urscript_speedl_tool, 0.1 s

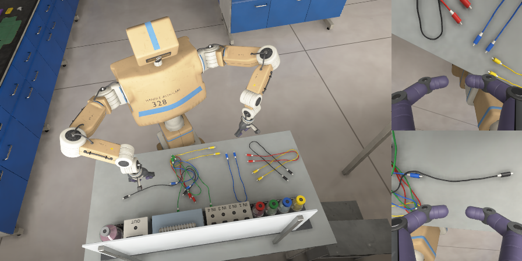R -370 1142 483, -3 99 14, -98 0 -21, 22, tips 0 -19 130, 0 19 130. L 159 1140 737, -9 99 10, -77 0 -64, 21, tips 0 19 130, 0 -19 131. Base. Camera 1312, -7 83 56, 100 9 0

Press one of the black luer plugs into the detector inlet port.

speedl(in_tool([-0.002, 0.052, 0.023, -0.01, 0.07, 0.97]), a=5) # right
rq_move(209) # right
set_thumb([0.000, 0.000, 0.000]) # right
set_index([0.000, 0.000, 0.000]) # right
speedl(in_tool([0.003, -0.005, 0.002, 0.00, 0.00, 0.00]), a=5) # left
rq_move(211) # left
set_thumb([0.000, 0.000, 0.000]) # left
set_index([0.000, 0.000, 0.000]) # left
set_base([0.002, 0.003, 0.01])
